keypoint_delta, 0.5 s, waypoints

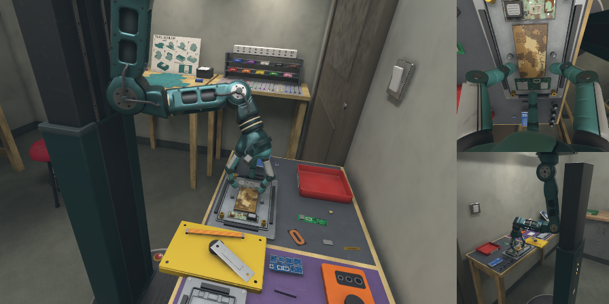R 85 408 583, 0 100 0, -72 0 69, 67, tips 0 -43 153, 36 21 152, -36 21 152. Base. Camera 1305, 3 48 88, 100 -6 0

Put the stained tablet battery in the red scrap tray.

R502524499505500498497500503t500499499i500500500m500501500 B500500500
